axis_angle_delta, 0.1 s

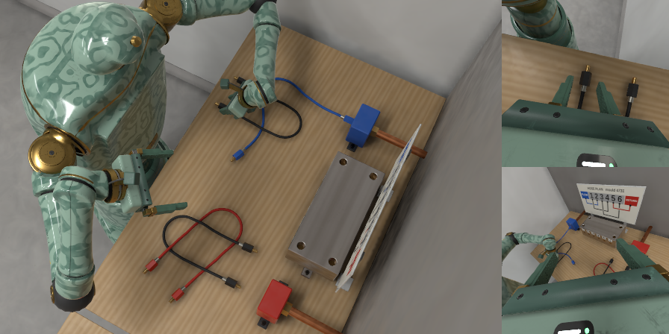R 383 -184 1285, 59 63 -50, 70 -71 -8, 110. L 283 229 867, -54 2 -84, 3 100 0, 44. Base. Camera 708 -504 2415, -16 35 -92, 88 47 2

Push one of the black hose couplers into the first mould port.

right position: 0.0 0.0 0.0
left position: -0.8 0.0 -2.4; rotation: -0.99 -0.06 0.12 0.4
base: 0.0 0.0 0.0
